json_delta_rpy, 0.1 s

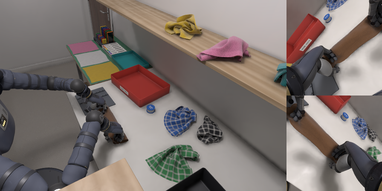R 548 -140 819, -14 -2 -99, 95 27 -14, 23, tips 15 28 124, 21 66 125, 4 66 125, -12 66 122, -27 68 110. L 530 68 819, -13 -1 -99, -99 3 13, 23, tips 15 -28 125, 23 -65 125, 6 -66 125, -10 -41 66, -21 -39 60. Base. Camera 429 -760 1588, 33 71 -62, 91 -42 1

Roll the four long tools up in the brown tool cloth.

{"right": {"position": {"x": -3.2, "y": -0.2, "z": 0.2}}, "left": {"position": {"x": -3.2, "y": -0.2, "z": 0.1}}}
